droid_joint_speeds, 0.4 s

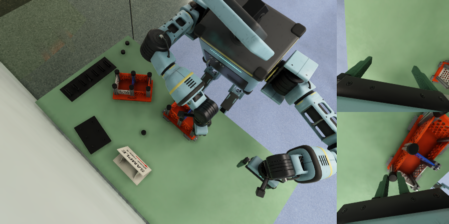R joints 134 -3 -105 90 -73 75 -47, 425 92 94, 0 1 -100, -71 -70 -1, 23. L joints 128 73 -89 113 97 -99 41, 439 385 152, 0 0 -100, 0 -100 0, 110. Torso joints 396. Base. Camera 799 163 1028, -34 -21 -91, -67 74 8

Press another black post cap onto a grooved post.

[0.00, 0.00, 0.00, 0.00, 0.00, 0.00, -0.02, 0.63, 0.00, 0.00, 0.00, 0.00, 0.00, 0.00, 0.00, 0.00, 0.000, 0.000, 0.000, 0.000]
